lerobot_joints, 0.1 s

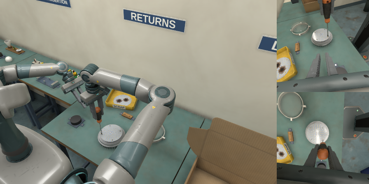R joints 97 2 -84 102 -82 94 -159, 468 119 206, 0 1 -100, -99 17 0, 32. L joints 91 67 -101 100 -46 66 -80, 539 289 135, -11 -70 -71, -99 16 0, 19. Torso joints 664. Base. Camera -49 -470 968, 65 42 -63, 54 -84 -1
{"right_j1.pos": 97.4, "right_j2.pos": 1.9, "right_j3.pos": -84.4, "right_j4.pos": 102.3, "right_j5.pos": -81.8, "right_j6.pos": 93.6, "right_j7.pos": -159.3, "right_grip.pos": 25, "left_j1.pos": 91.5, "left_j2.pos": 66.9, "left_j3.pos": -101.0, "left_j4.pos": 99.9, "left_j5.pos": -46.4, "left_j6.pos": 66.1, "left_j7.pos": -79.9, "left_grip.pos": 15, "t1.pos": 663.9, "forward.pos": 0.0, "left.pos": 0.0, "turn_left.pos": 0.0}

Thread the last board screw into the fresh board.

{"right_j1.pos": 97.3, "right_j2.pos": 1.9, "right_j3.pos": -84.8, "right_j4.pos": 102.5, "right_j5.pos": -82.0, "right_j6.pos": 93.3, "right_j7.pos": -155.8, "right_grip.pos": 0, "left_j1.pos": 91.4, "left_j2.pos": 66.9, "left_j3.pos": -101.0, "left_j4.pos": 99.9, "left_j5.pos": -46.4, "left_j6.pos": 66.2, "left_j7.pos": -80.0, "left_grip.pos": 15, "t1.pos": 663.9, "forward.pos": 0.0, "left.pos": 0.0, "turn_left.pos": 0.0}
